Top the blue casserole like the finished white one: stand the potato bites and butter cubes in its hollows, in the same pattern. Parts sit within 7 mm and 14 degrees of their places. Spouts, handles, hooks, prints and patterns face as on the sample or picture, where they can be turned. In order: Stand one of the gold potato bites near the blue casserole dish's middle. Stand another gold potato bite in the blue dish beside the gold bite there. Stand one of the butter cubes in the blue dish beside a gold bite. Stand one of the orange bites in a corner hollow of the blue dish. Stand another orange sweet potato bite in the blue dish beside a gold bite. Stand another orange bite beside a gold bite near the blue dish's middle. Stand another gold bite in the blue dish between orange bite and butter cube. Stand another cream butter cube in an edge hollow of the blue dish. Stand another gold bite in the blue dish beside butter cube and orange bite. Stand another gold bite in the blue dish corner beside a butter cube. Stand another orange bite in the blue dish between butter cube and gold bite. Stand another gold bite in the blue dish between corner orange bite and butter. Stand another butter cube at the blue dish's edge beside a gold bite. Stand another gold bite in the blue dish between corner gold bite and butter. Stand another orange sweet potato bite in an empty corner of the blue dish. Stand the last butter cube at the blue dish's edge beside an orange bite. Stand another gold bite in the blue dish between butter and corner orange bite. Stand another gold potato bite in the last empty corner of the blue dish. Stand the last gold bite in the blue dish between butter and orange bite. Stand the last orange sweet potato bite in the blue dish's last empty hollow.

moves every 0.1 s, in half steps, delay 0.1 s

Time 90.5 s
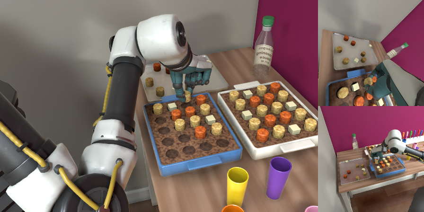C539 R508607394500600500555500584009t515530624i515563625m507545563r490542556l478542551e465587304

R498514498500500500500
R498508500
hold
hold
hold
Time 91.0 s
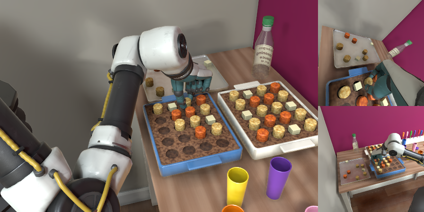C539 R508611394500600500555500584009t515530624i515563625m507545563r490542556l478542551e463588304

Rt500505499i501495499
Rt500501500i500499500
R498494500t500498500i500502500
R498490500t500496500i500504500
R498476500
R499466504i500502500m500500501
R505462522500492500500i500501500m500499505r500499504l500500503
R513466542498482500500t500499500i500501500m500498507l501498505
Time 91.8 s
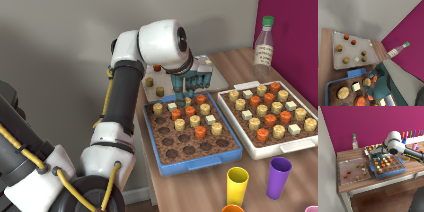C539 R508607394500600500555500584015t515526624i515568625m507545563r490542556l478542551e465586304

R522476567498472500500m500498508r500497504l501497504
R528486582500466500500i500501500m500498504r500499505l501498504
R529494590502464500500t500499500m499500503l500499504
R529496590502462498500m499500502r500501503l500500503
R529496590500462498500r500500502
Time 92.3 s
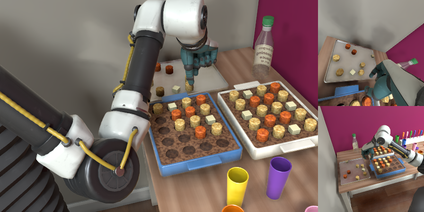C539 R514603411499600500533500595015t515525624i515569625m507542572r490540563l479539558e468589329

R529498588500464500500m500501502r500500502
R529500588502464500500
R531504587502464498500
R530506582502466498500
R526510574502468498500
